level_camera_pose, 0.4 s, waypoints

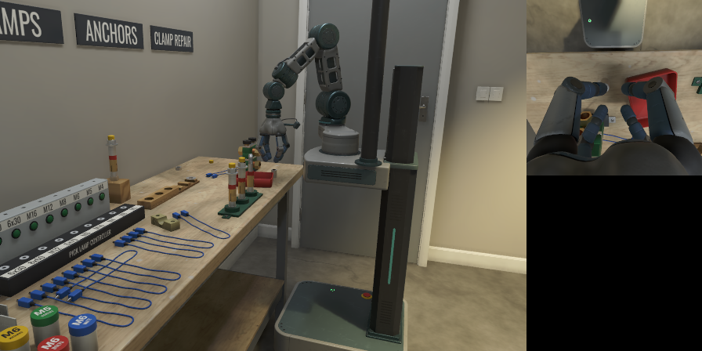R 43 362 1655, 0 100 0, -90 0 -44, 40, tips 0 -30 157, 30 0 157, 0 30 157, -30 0 157. Base. Camera 452, 0 26 97, 100 -1 0
R511590664500600500410500456040t500500500i500500500m500500500r500500500 B500500500

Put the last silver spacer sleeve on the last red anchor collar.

R513597670500600500410500457041t500499500i501500500m500501500r499500500
